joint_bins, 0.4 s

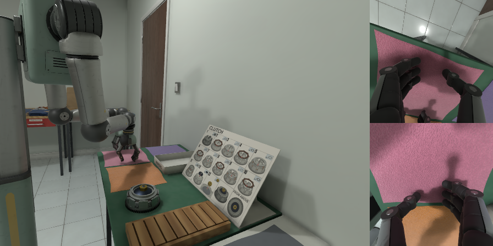R joints 6 -6 -45 83 3 -92 58, 384 80 26, -1 0 -100, 96 -27 -1, 44, tips 0 -32 145, 23 30 146, 0 30 147, -23 30 146. L joints -2 -4 14 96 -40 -94 -154, 432 255 28, 0 -1 -100, 100 0 0, 45, tips 0 32 145, 23 -30 147, 0 -30 146, -23 -31 147. Torso joints 905. Base. Camera -93 -880 458, 68 71 -19, 73 -68 7

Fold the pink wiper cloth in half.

128 128 128 127 128 129 128 89 128 128 128 128 128 128 128 128 128 128 128 128 128 129 128 126 125 129 131 92 128 128 128 128 128 128 128 128 128 128 128 128 128 128 128 128
